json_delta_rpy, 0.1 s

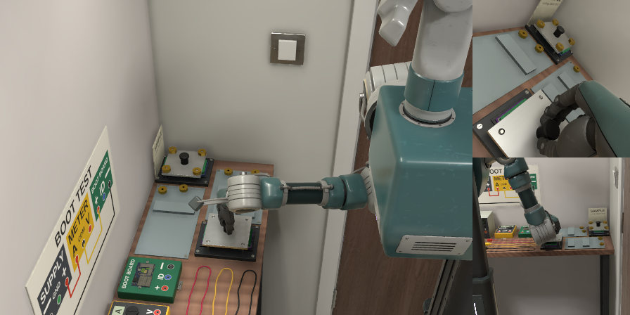R 372 -308 50, 1 -3 -100, 27 -96 3, 15, tips 15 29 124, 24 58 126, 6 59 125, -10 43 58, -22 41 53. Base. Camera 290 770 1108, 4 -78 -62, -100 -5 0

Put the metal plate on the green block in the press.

{"arm": {"position": {"x": 0.0, "y": 0.0, "z": -2.7}, "grip": 0.01}}
